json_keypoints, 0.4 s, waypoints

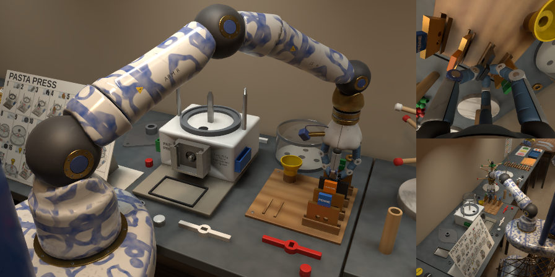R 452 -456 90, 1 1 -100, 97 -24 1, 12, tips 0 -13 147, 12 8 147, -13 8 146. Base. Camera -427 -347 654, 85 20 -48, 22 -97 -2
{"arm": {"points": [450.7, -457.1, 210.1, 436.2, -451.9, 90.1, 467.2, -459.6, 90.2], "thumb": [0.0, -12.6, 147.5], "index": [11.9, 8.0, 147.2], "middle": [-12.5, 8.3, 146.5]}, "base": [0.0, 0.0, 0.000]}

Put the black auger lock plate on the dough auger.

{"arm": {"points": [450.6, -457.1, 213.1, 431.2, -450.8, 93.0, 472.2, -461.0, 93.3], "thumb": [0.0, 16.5, 127.4], "index": [-17.3, -11.6, 121.3], "middle": [15.9, -11.7, 122.0]}, "base": [0.0, -0.1, 0.000]}
